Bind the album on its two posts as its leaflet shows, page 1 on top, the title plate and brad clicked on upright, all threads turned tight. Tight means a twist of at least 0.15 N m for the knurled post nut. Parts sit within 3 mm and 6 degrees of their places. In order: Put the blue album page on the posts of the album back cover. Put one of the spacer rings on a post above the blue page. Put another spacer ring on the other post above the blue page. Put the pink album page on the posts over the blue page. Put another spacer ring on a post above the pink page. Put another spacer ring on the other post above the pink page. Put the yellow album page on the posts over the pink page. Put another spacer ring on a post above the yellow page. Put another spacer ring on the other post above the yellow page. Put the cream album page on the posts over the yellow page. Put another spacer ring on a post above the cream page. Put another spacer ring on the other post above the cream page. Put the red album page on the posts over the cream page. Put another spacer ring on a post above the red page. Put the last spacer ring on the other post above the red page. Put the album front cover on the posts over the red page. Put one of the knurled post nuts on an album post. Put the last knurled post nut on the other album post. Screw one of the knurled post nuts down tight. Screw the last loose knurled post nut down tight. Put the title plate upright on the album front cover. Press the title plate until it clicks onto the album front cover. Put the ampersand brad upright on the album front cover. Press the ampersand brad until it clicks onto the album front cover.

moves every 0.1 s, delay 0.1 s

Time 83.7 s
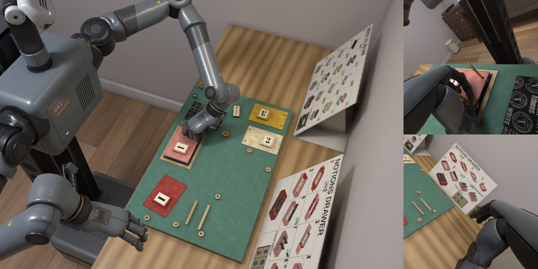C554 R455724345500600500599500489096t517487622i529606623m506607625r482607621e360724327 L498791463498600499588502548005t516469607i525440609m506455564r486457557e482699536

Lt501507502i501493500m500501505r500502504
Lt501506501i501493500m500502507r500501505
Lm500501507r500501505
Lt500503500i500500501m500500506r500501505
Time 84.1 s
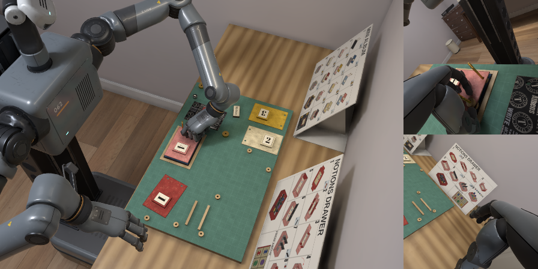C554 R455724345500600500599500489096t517487622i529606623m506607625r482607621e360724327 L497791463498600499588502548014t517475608i526433609m506456568r487458560e482699536

L500492501i500501500m500499505r500502505
L500482500t500499500m500500503r500501504
L500470499t500495499i500503498m500500499r500500501
L501461500t500499500i500501500m500499500r500500501
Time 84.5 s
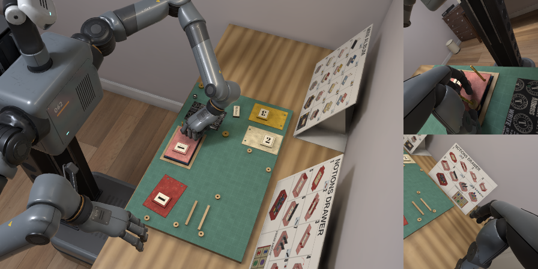C554 R455724345500600500599500489096t517487622i529606623m506607625r482607621e360724327 L498787463498600499588502548016t517477607i526433609m506456575r487460566e481697537

L508465510m500500501
L516476521t500498500i500502500m500500499r500500499e491489509
L523492530500500500500t500501500i500500501m500501500r500500501e494494506
L528505535t500499500i500499500r500500501
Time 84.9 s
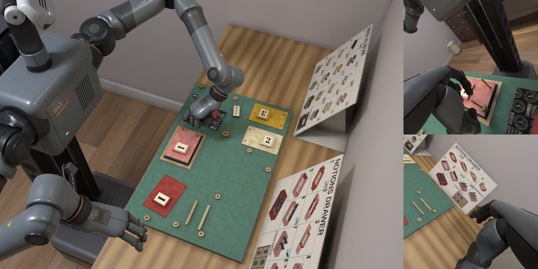C554 R455724344500600500599500489096t517487622i529606623m506607625r482607621e360724327 L501773468498600499588502548013t517475607i526434609m506456575r487460566e477692541

L529512538501500500500m500500501r500500501
L529512538
L529512537501500499500
L529512537
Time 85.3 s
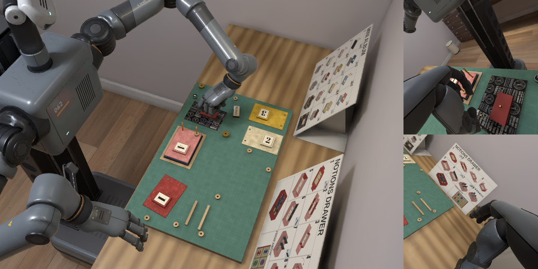C554 R455724345500600500599500489096t517487622i529606623m506607625r482607621e360724327 L514777484498600499588502548012t517474607i526433609m506457575r487460567e476694543

L528512537e506507494
L528512536501500499500e507507492
L528511534e508511491
L525511532e509512489
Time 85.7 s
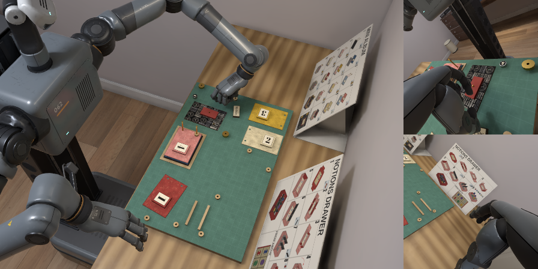C554 R455724345500600500599500489096t517487622i529606623m506607625r482607621e360724327 L527782500499600499588501548012t517474607i526433609m506456575r487460567e478698541

L518513523501501499500
L510515514
L504511506
hold
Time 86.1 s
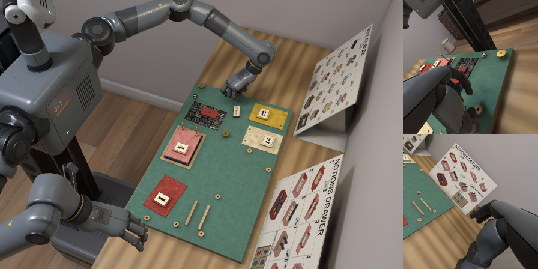C554 R455724345500600500599500489096t517487622i529606623m506607625r482607621e360724327 L535788510499600500588501547012t517474607i526433609m506456575r487460567e482703536

hold
L500500500
hold
hold
L500503499
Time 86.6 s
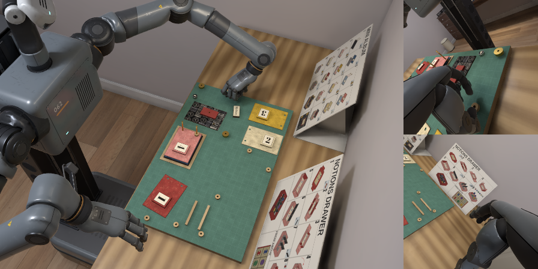C554 R455724345500600500599500489096t517487622i529606623m506607625r482607621e360724327 L536789511500600500588500547012t517474607i526433609m506456575r487460567e482704536

L501507497
L502510497
L502511498
L501510498
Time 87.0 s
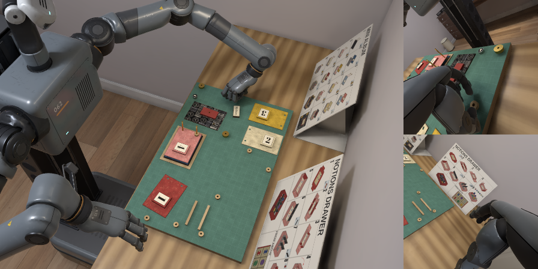C554 R455724345500600500599500489096t517487622i529606623m506607625r482607621e360724327 L536792510500600500588500548012t517474607i526433609m506456575r487460567e483706535

L500508500
hold
L500501500
Lt500499500i500501500
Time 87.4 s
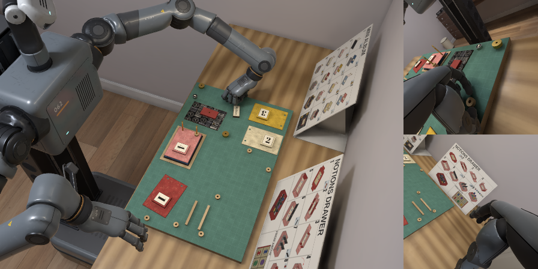C554 R455724345500600500599500489096t517487622i529606623m506607625r482607621e360724327 L536795510500600500588500548012t517474607i526433608m506456575r487460567e484708533

Lt500495500i500504500
hold
Li500504500
Li500504500
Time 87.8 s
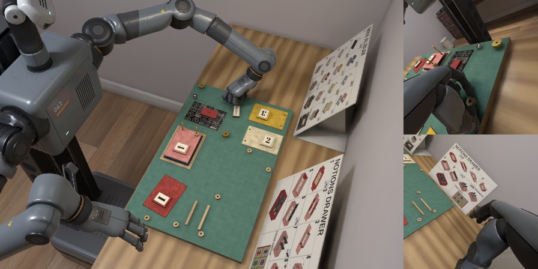C554 R455724345500600500599500489096t517487622i529606623m506607625r482607621e360724327 L536795509500600500588500548007t517470607i525437608m506456575r487460567e484708533

Lt500499500i500504500
Lt500499500i500504500
Lt500501499i500501499r500500499
Lt500498498i500502498m500500497r500500497
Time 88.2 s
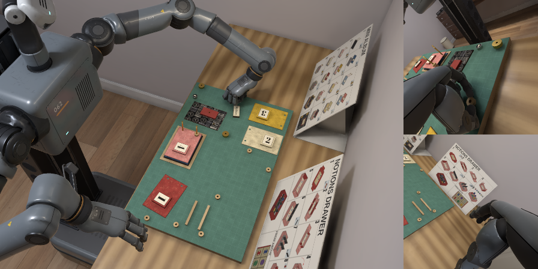C554 R455724345500600500599500489096t517487622i529606623m506607625r482607621e360724327 L536795509500600500588500548004t517469608i525440609m506456575r487460567e484708533

hold
Lt501496499i500503499m500500497r500500497
Li500504499m500500497r500500497
Lm500500497r500500497
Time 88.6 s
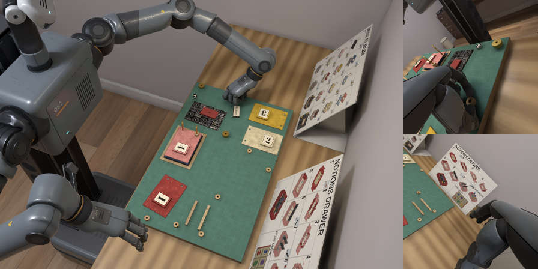C554 R455724345500600500599500489096t517487622i529606623m506607625r482607621e360724327 L536795510500600500588500548004t517469606i525440608m506456572r487460564e484708533

Lm500500497r500500497
Lt500496499m500500497r500500497
Lm500500497
L499491499m500500497r500499497
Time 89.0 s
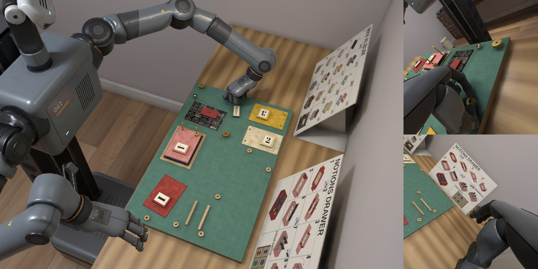C554 R455724345500600500599500489096t517487622i529606623m506607625r482607621e360724327 L536795509500600500588500548004t518469607i525441608m506456568r487460560e484708533

L497480497
L488475489i500505498m500499498
L476477480500499500500m500499498r500499499
L467481473e484477519
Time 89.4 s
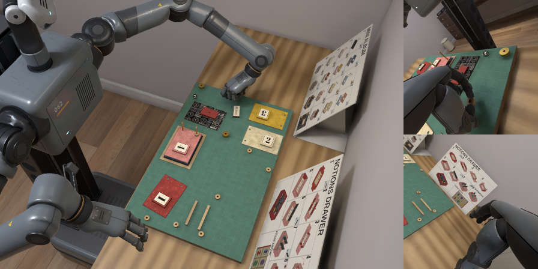C554 R455724345500600500599500489096t517487622i529606623m506607625r482607621e360724327 L533787506500600500588499548003t517468607i525441609m506456565r487459557e481703537

L463485469e486480515
L462488467e487486513
L461489467499500501500e488488511
L461489468
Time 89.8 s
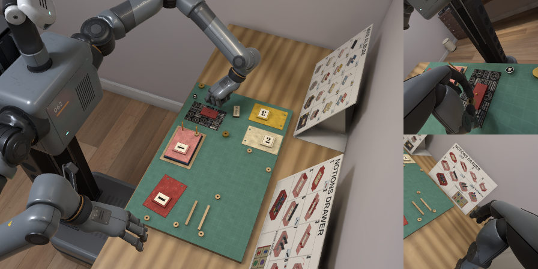C554 R455724344500600500599500489096t517487622i529606623m506607625r482607621e360724327 L516781492501600501588499548004t517468607i525441609m506455564r487458557e475695544

L461489468
L461489467
L462489467
L463489468
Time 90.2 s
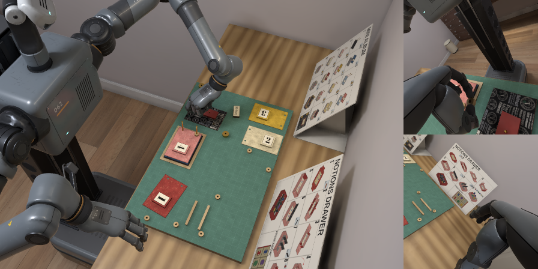C554 R455724345500600500599500489096t517487622i529606623m506607625r482607621e360724327 L498776478501600501588499548004t517468607i525441609m506455564r487458557e471691548

L465490470
L473498477e503496496
L483507486499500500500
L492507493
